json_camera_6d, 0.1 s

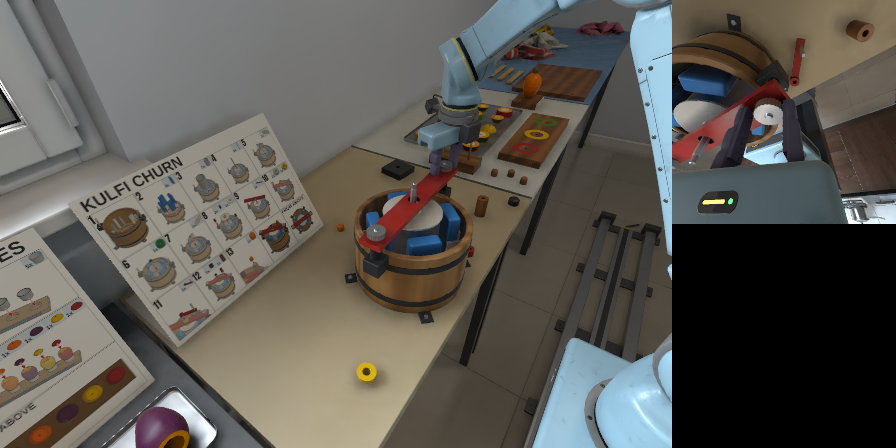R 231 -124 724, 6 78 62, 86 -36 37, 37. Base. Camera 564, -6 -78 -62
{"arm": {"position": [0.231, -0.124, 0.724], "rotation": [-0.507, -0.509, 0.695, 0.860, -0.356, 0.367], "gripper": 0.037}, "base": [0.000, 0.000, 0.000]}

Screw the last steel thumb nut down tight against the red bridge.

{"arm": {"position": [0.231, -0.138, 0.712], "rotation": [-0.508, -0.510, 0.694, 0.859, -0.356, 0.368], "gripper": 0.037}, "base": [0.000, 0.000, 0.000]}
